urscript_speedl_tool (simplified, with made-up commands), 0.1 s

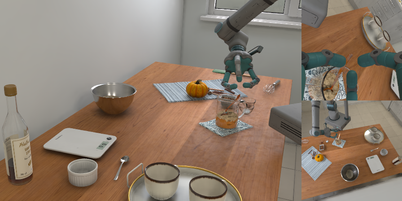R 363 450 1349, -10 46 -88, -97 -25 -2, 26, tips 0 -23 160, 20 11 161, -19 11 161. Camera 636, 1 36 93, 100 -3 0

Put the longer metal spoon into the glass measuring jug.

speedl(in_tool([0.092, 0.025, -0.154, 0.00, 0.00, 0.00]), a=5)
rq_move(218)
set_thumb([0.000, 0.000, 0.000])
set_index([0.000, 0.000, 0.000])
set_middle([0.000, 0.000, 0.000])
